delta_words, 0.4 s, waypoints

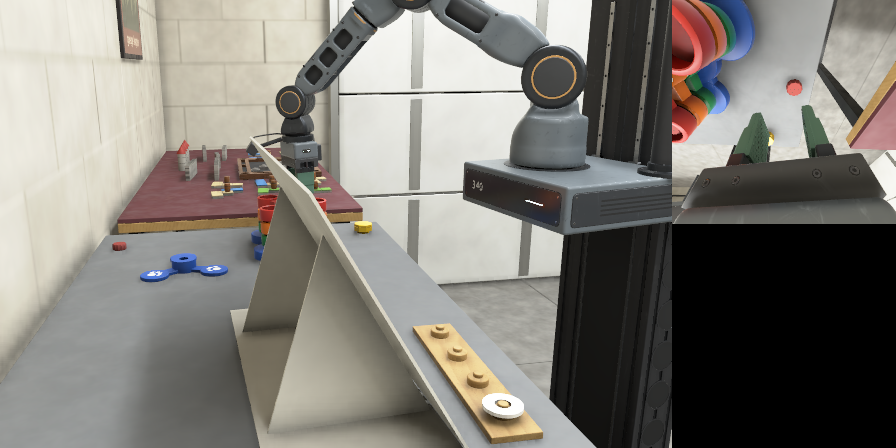R -80 259 1338, 4 100 1, -40 1 92, 43. Base. Camera 360, 0 25 97, 100 1 0

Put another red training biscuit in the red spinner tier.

R left 7 down 44 away 19 ccw 5 tipleft 2 B500500500
